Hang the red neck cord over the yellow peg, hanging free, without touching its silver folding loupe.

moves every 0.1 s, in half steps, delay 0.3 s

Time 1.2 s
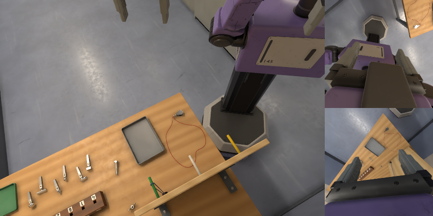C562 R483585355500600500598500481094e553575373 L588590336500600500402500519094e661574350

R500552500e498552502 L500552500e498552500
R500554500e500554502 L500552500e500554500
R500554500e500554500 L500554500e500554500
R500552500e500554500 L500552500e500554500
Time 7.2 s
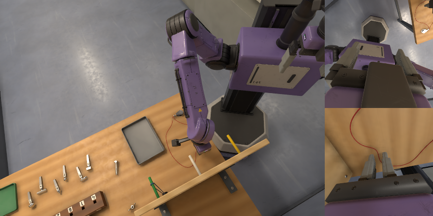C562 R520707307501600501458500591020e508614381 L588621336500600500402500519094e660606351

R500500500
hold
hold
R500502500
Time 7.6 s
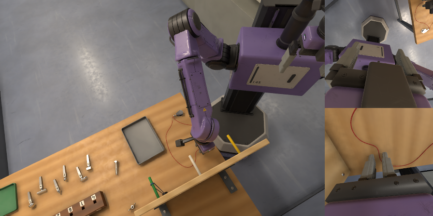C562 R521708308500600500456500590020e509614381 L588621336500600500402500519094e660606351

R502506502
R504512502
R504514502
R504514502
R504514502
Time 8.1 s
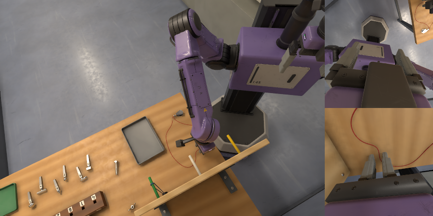C562 R521708308500600500456500590020e509614381 L588621336500600500402500519094e660606351

R504514502
R504514502
R502514502
R502514502
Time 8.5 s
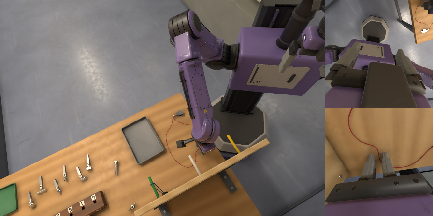C562 R522710308500600500456500590020e509615380 L588621336500600500402500519094e660606351

R500514502
R500514500
R500500500
hold
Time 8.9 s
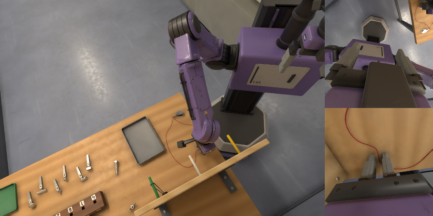C562 R522713308500600500456500590020e508615379 L588621336500600500402500519094e660606351

hold
hold
hold
hold
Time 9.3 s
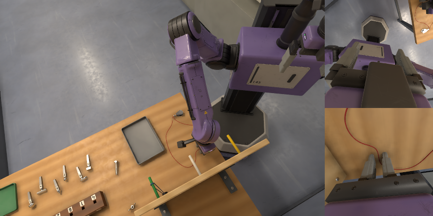C562 R522713308500600500456500590020e508615379 L588621336500600500402500519094e660606351

R500502500
R500504500500500498480
hold
R500504502
hold
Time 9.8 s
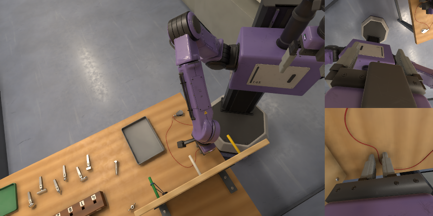C562 R522713308500600500456500590008e508615379 L588621336500600500402500519094e660606351

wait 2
R500492500
R502474502499500494500
R507438509496502483500
R514406516493504473500e450514577
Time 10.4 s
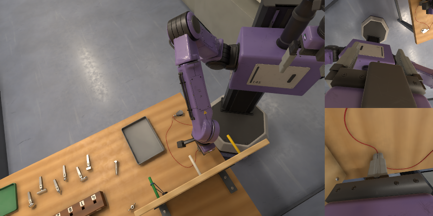C562 R522713308500600500456500590000e508615379 L588621336500600500402500519094e660606351

R516402524491504469500e399564584
R513416526491504471500e374604571
R507432527493506475500e377626555
R503438526494506477500e403622542
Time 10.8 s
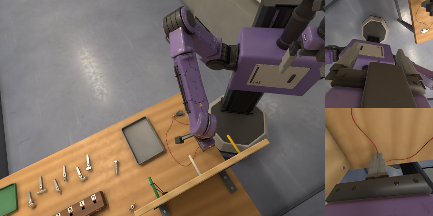C562 R524700310512599496458509590000e501618390 L588621336500600500402500519094e660606351

R498428542493506473500e413646545
R487414561489508467500e420676552
R471406579486512460500
R458408590484514458500
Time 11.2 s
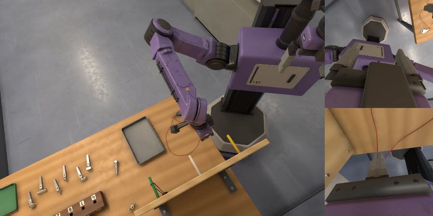C562 R525689315526596491463519591000e482639399 L588621336500600500402500519094e660606351

R450410595482516458500
R449412597482516458500e502640542
R452408593480518460500e511600547
R452406587478520461500e515566548
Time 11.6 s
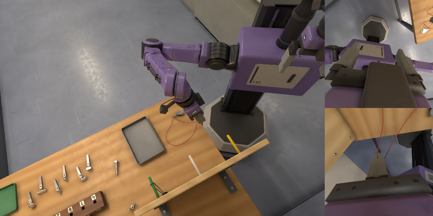C562 R520673329546586479476536590000e474671408 L587621336500600500402500519094e660606351

R458408574475520467500e515546546
R466416559471522471500e516536540
R478426540468522477500e514530536
R485434525464524482500e515526534
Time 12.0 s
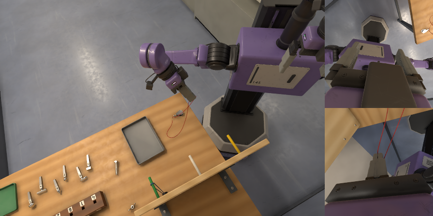C562 R512657344561570462495551586000e476686416 L588621336500600500402500519094e660606351

R491438513461520492500e513518532
R493438507458518500500e511512527
R498438498457514509500e506502519
R503440490456512515500e501498506
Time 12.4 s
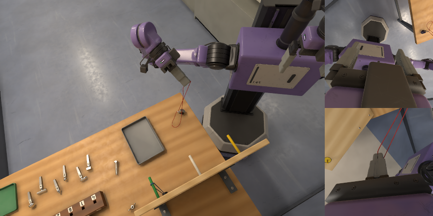C562 R509646349561553441512567573000e478691422 L588621336500600500402500519094e660606351

R506442479457508522500e496490498
R509446469459504526500
R515448457461500530500
R520452448462496532500
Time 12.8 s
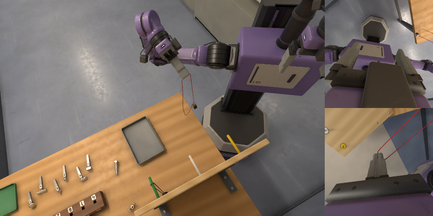C562 R509636348552541425511584553000e479690423 L588621336500600500402500519094e660606351

R525454434467494531500
R528456425473494525500
R532460411482496516500
R537462401489498509500
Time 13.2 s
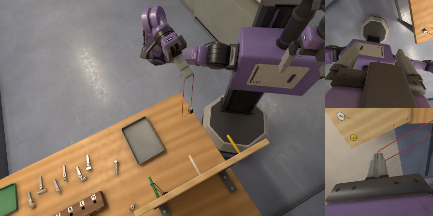C562 R512627340547533418493594534000e477685420 L588621336500600500402500519094e660606351

R542466392
R544468386
R542472388
R539474394
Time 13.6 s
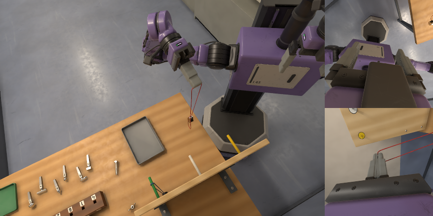C562 R517621324546530417485595526000e474674414 L588621336500600500402500519094e660606351

R534478405
R531480417
R526482430
R522484440
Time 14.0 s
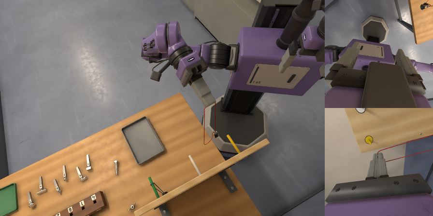C562 R523616306546530417485595526000e475660405 L588621336500600500402500519094e660606351

R517488454
R514490463
R509492477
R505494487
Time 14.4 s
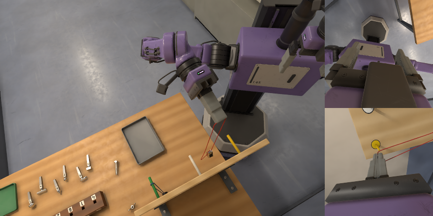C562 R527613295546530417485595526000e476653398 L588621336500600500402500519094e660606351

hold
hold
hold
hold
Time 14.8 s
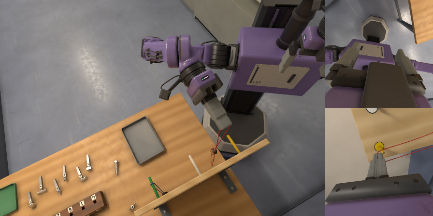C562 R528612292546530416485595526000e477651396 L588621336500600500402500519094e660606351

hold
hold
hold
hold
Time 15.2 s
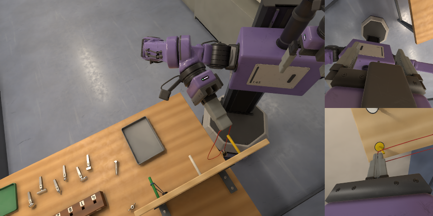C562 R528612292546530416485595526000e477651396 L588621336500600500402500519094e660606351

hold
hold
hold
hold
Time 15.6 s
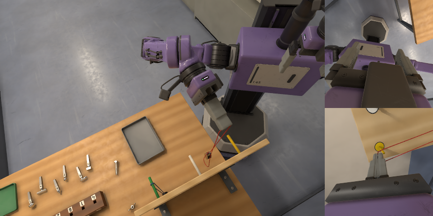C562 R528612292546530416485595526000e477651396 L588621336500600500402500519094e660606351

hold
hold
hold
hold
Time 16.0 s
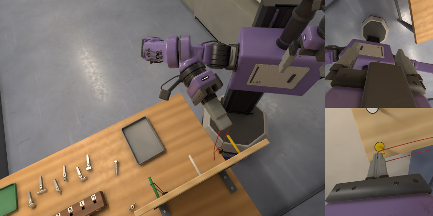C562 R528612292546530416485595526000e477651396 L588621336500600500402500519094e660606351

hold
hold
hold
hold
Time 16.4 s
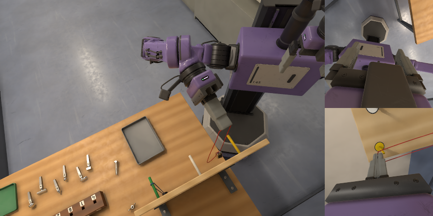C562 R528612292546530416485595526000e477651396 L588621336500600500402500519094e660606351

hold
hold
hold
hold
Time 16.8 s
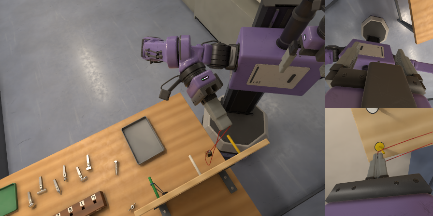C562 R528612292546530416485595526000e477651396 L588621336500600500402500519094e660606351

hold
hold
hold
hold
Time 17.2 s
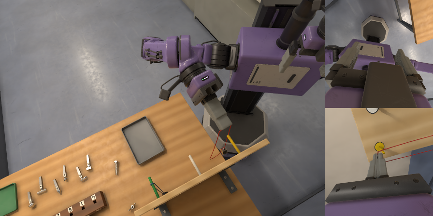C562 R528612292546530416485595526000e477651396 L588621336500600500402500519094e660606351

hold
hold
hold
hold
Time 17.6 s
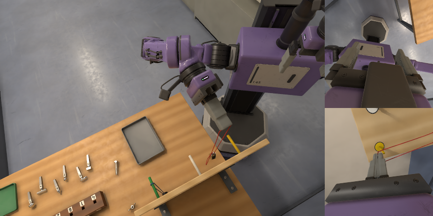C562 R528612292546530416485595526000e477651396 L588621336500600500402500519094e660606351

hold
hold
hold
hold
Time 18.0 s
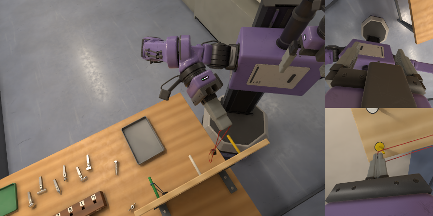C562 R528612292546530416485595526000e477651396 L588621336500600500402500519094e660606351

hold
hold
hold
hold
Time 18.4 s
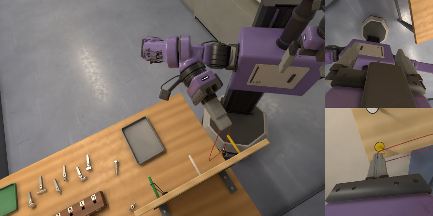C562 R528612292546530416485595526000e477651396 L588621336500600500402500519094e660606351

hold
hold
hold
hold
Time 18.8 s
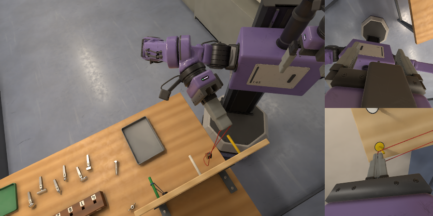C562 R528612292546530416485595526000e477651396 L588621336500600500402500519094e660606351

hold
hold
hold
hold
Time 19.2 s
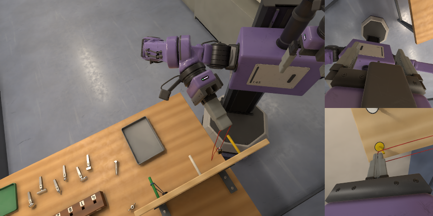C562 R528612292546530416485595526000e477651396 L588621336500600500402500519094e660606351

hold
hold
hold
hold
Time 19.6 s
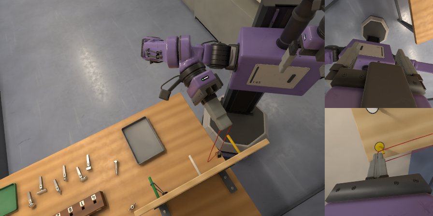C562 R528612292546530416485595526000e477651396 L588621336500600500402500519094e660606351

hold
hold
hold
hold
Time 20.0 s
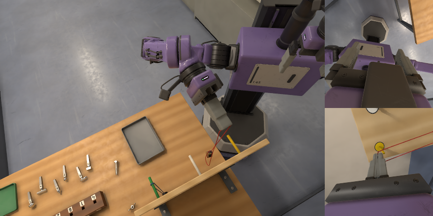C562 R528612292546530416485595526000e477651396 L588621336500600500402500519094e660606351

R500500498
R501500494
R503502488
R505502487500500498500
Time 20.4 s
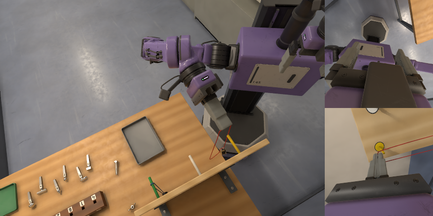C562 R528612292546530416485595526000e477651396 L588621336500600500402500519094e660606351

R506504485
R506504485
R506502485
R506500485
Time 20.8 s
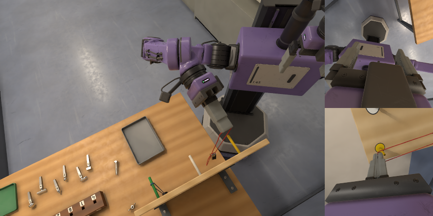C562 R529613290546530416486596526000e477650395 L588621336500600500402500519094e660606351

R506500485
R507500487
R520500498
R535500512
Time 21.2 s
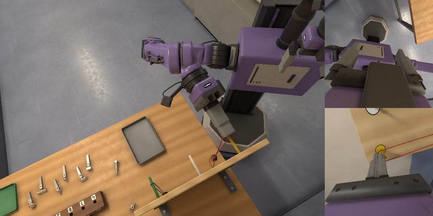C562 R530613287546529416486596526000e478649393 L588621336500600500402500519094e660606351

R538504518
R530510519
R515526514
R503540512
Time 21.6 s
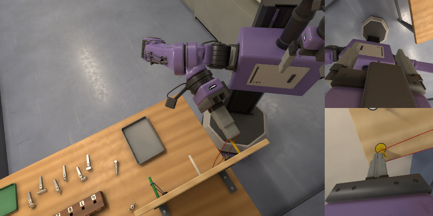C562 R534613288546529416486596526000e478648393 L588621336500600500402500519094e660606351

R497550510
R495554512
R497556512
R497556512
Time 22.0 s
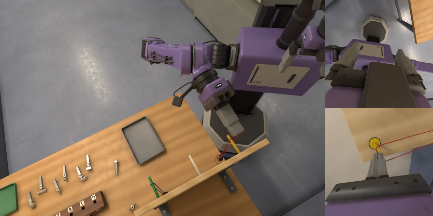C562 R536619290546529416486596526000e477652395 L588621336500600500402500519094e660606351

R495556510
R495554510
R495544508
R497532508
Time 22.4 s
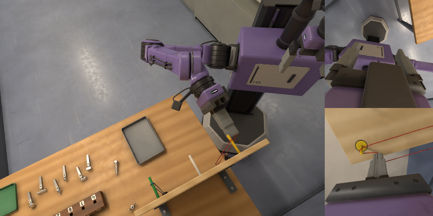C562 R535628292546529416486596526000e475658399 L588621336500600500402500519094e660606351

R500518504
R500510502
R500504500502500500500
hold
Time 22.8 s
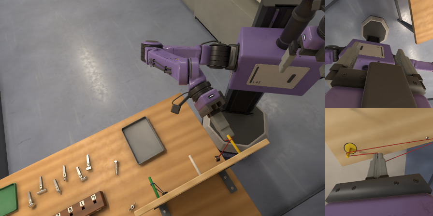C562 R534634293546529416486596526000e474662402 L588621336500600500402500519094e660606351

hold
hold
hold
hold
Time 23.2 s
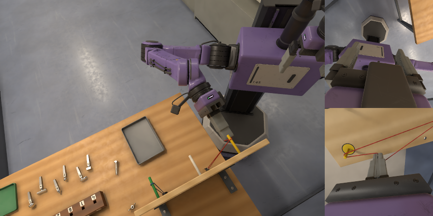C562 R534635293546530416486595526000e474662402 L588621336500600500402500519094e660606351

hold
hold
hold
hold
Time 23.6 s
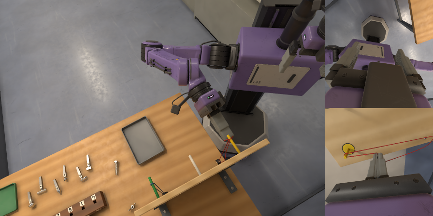C562 R534635293546530416486595526000e474662402 L588621336500600500402500519094e660606351

hold
hold
hold
hold
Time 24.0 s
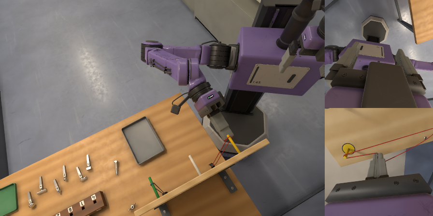C562 R534635293546530416486595526000e474662402 L588621336500600500402500519094e660606351

hold
hold
hold
hold
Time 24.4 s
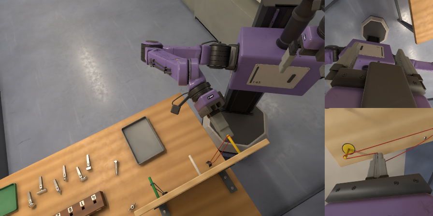C562 R534635293546530416486595526000e474662402 L588621336500600500402500519094e660606351

hold
hold
hold
hold
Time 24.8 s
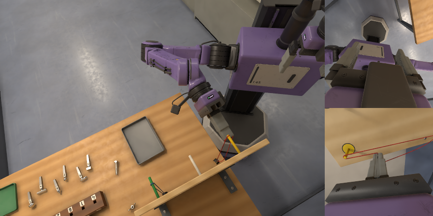C562 R534635293546530416486595526000e474662402 L588621336500600500402500519094e660606351

hold
hold
hold
hold
